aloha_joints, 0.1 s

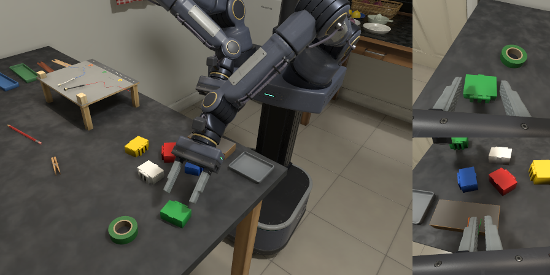R joints 7 60 38 133 39 -70 125, 439 -25 71, 73 15 -67, 19 -98 -1, 10. L joints -6 65 8 80 53 -35 118, 720 97 62, 81 8 -59, 10 -99 0, 58. Torso joints 497. Camera 1122 426 603, -67 -44 -59, -57 82 2
[-0.099, 1.138, 0.140, 1.393, 0.928, -0.619, 2.056, 0.53, 0.117, 1.050, 0.666, 2.318, 0.676, -1.217, 2.180, 0.09, 0.497]

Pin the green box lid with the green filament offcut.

[-0.099, 1.138, 0.139, 1.393, 0.929, -0.619, 2.055, 0.71, -0.016, 1.229, 0.641, 2.305, 0.716, -1.526, 2.378, 0.09, 0.497]
